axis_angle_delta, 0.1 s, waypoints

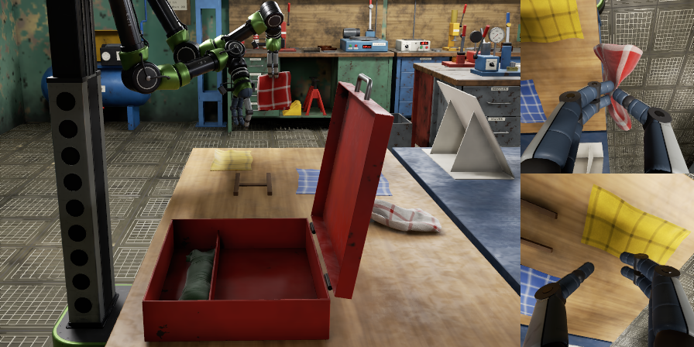R 461 -57 153, 0 0 -100, -46 89 0, 37, tips 0 -27 146, 12 26 147, -12 27 147. L 575 239 282, 0 0 -100, 14 99 0, 0, tips 0 16 144, 12 1 145, -12 1 145. Base. Camera 517 -2132 545, 0 96 -27, 100 0 0

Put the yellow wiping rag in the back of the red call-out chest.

right position: -2.5 4.8 -5.6; rotation: -0.01 0.00 -1.00 17.4; gripper: 3.6; thumb: 0.0 0.0 0.0; index: 0.0 0.0 0.0; middle: 0.0 0.0 0.0
left position: -4.6 4.2 -1.3; rotation: -0.08 0.08 0.99 1.5; thumb: 0.0 -1.3 -0.5; index: 0.0 0.8 -0.5; middle: 0.0 1.0 -0.5
base: 0.0 0.0 0.0
